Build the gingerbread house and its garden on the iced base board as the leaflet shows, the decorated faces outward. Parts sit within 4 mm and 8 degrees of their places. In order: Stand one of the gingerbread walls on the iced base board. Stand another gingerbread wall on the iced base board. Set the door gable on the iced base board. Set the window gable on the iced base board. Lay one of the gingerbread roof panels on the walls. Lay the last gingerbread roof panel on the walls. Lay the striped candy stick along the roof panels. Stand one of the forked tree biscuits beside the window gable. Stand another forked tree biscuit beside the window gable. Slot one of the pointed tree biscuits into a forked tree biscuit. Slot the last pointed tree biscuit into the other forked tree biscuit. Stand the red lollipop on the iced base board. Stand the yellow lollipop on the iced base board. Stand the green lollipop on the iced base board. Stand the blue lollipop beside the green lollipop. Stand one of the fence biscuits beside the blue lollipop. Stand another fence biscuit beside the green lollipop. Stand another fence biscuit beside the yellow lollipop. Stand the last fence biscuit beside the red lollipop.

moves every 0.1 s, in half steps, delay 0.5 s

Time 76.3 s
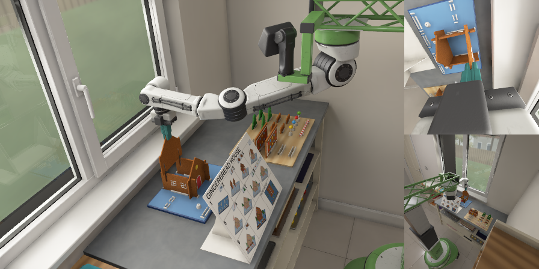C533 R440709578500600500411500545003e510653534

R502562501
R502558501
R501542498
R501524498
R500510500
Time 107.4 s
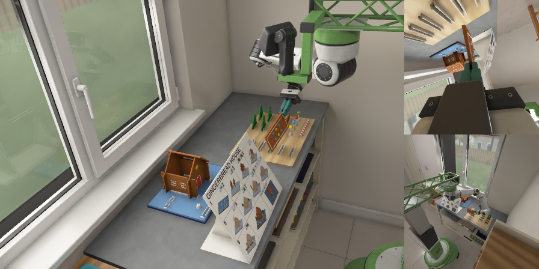C533 R572721630449552432574486434006e549641627

R530564497489486515500e560560509
R521576497493490510500e555570502
R511562496e539554501
R504540497e521534499
R500518500500500500500
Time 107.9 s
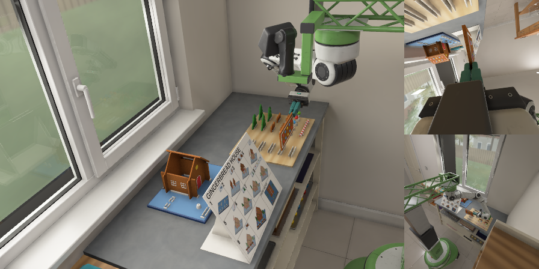C533 R583723629453534418586497449006e562649633

hold
R500500500
hold
hold
R502506501496502503500e521506503
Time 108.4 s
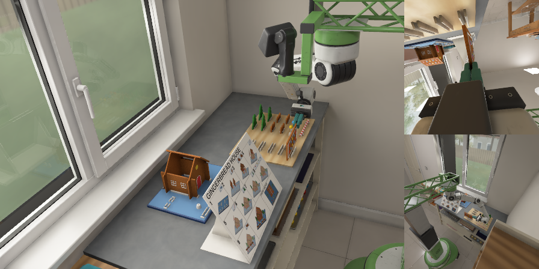C533 R587738628456527414589500455006e574663634

R503512504493504505500e538512505
Re531510506
hold
hold
R500500500
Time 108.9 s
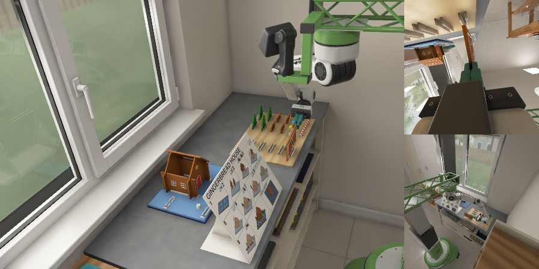C533 R586739628456527414589500455006e575664634

hold
R500502500
R500504500499500502500
R500508500
R500510500
R500510500
R500508500
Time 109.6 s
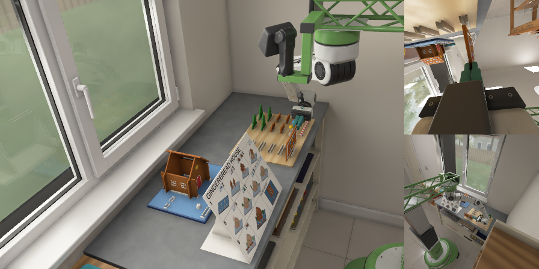C533 R587741629454524414588501453006e580665635

R501508498
R500510500
R500510500
R500508500
R498508499
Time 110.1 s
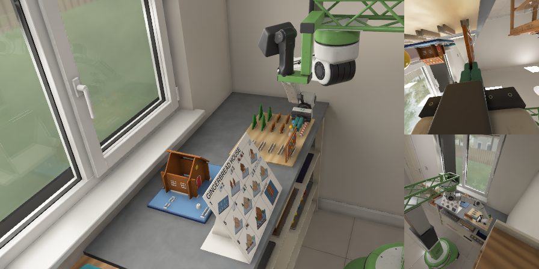C533 R587743629454523414588501453006e581668634

R498510499
R500510500
R500500500
hold
hold
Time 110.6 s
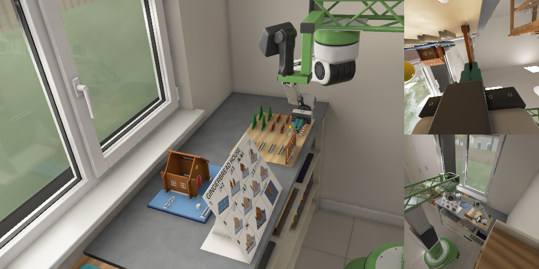C533 R587745629454523414588501453006e582670633

hold
hold
hold
R500500500500500500511
hold
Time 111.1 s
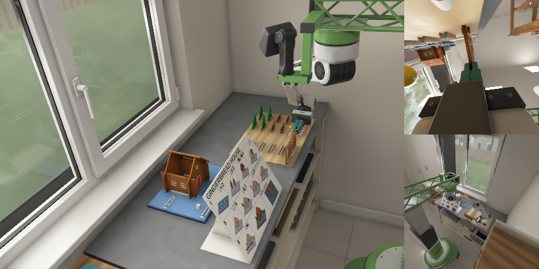C533 R587746629454523414588501453006e583671633

hold
hold
hold
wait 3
R499484497
R497470496
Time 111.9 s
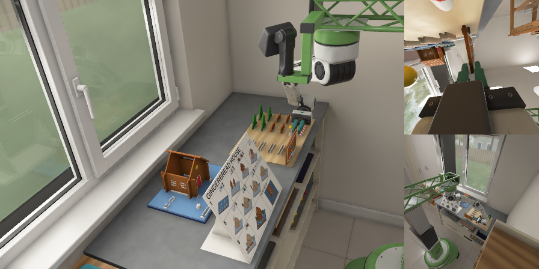C533 R587746629454523414588501453017e583671633

R497458496
R498452495503500499509e471448510
R496444489510500494500e456428512
R494442484519500489500
R490460480527500486500
R487484476532498484500
R488500474533498482500
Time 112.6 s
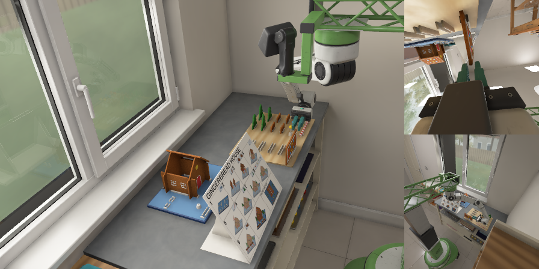C533 R586739628454523414588501453017e579666634

R489506477534498481500e419468461
R489506477534500481500e418480454
R489506477535500481500e416492444
R491506478535498483500
R488508479535498483500
